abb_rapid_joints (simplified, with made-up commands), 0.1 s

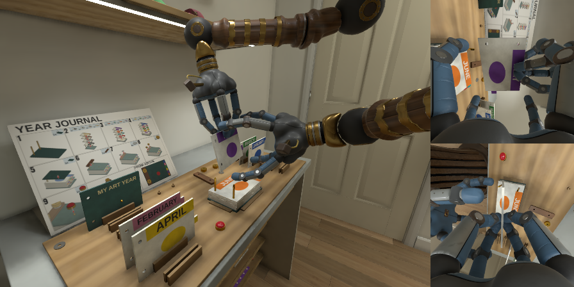R joints -8 28 -30 65 21 -104 73, 580 34 1023, -29 -5 -96, 77 -61 -20, 4, tips 0 -13 178, 13 0 178, 1 11 179, -12 -1 178. L joints -44 -12 -8 79 -86 -57 -28, 527 23 992, 95 14 -29, 10 72 68, 178, tips 0 99 179, 98 0 179, 0 -99 179, -98 0 180. Torso joints 742. Base. Camera 249 504 1168, 59 -75 -30, -79 -61 -1
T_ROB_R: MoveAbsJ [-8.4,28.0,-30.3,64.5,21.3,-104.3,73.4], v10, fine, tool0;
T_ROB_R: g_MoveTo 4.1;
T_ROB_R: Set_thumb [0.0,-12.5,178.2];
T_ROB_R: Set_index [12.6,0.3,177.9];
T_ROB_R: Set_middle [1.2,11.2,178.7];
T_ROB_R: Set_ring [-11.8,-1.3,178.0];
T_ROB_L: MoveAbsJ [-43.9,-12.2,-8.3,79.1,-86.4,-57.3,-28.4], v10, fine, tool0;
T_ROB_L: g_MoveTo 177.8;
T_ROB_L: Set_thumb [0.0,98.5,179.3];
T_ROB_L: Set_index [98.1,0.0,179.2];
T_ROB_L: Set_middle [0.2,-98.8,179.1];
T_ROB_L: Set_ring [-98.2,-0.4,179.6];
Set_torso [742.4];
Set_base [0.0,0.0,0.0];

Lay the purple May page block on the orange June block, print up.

T_ROB_R: MoveAbsJ [-8.4,28.0,-30.2,64.4,21.6,-104.3,73.2], v10, fine, tool0;
T_ROB_R: g_MoveTo 0.0;
T_ROB_R: Set_thumb [0.0,1.1,170.3];
T_ROB_R: Set_index [-6.4,-2.6,165.9];
T_ROB_R: Set_middle [0.0,-8.5,166.4];
T_ROB_R: Set_ring [6.2,2.6,167.0];
T_ROB_L: MoveAbsJ [-43.7,-12.2,-7.9,79.2,-86.2,-56.6,-28.7], v40, fine, tool0;
T_ROB_L: g_MoveTo 178.0;
T_ROB_L: Set_thumb [0.0,97.6,179.2];
T_ROB_L: Set_index [98.3,0.0,179.2];
T_ROB_L: Set_middle [0.2,-99.2,179.0];
T_ROB_L: Set_ring [-98.5,-0.4,179.5];
Set_base [0.1,0.1,0.0];
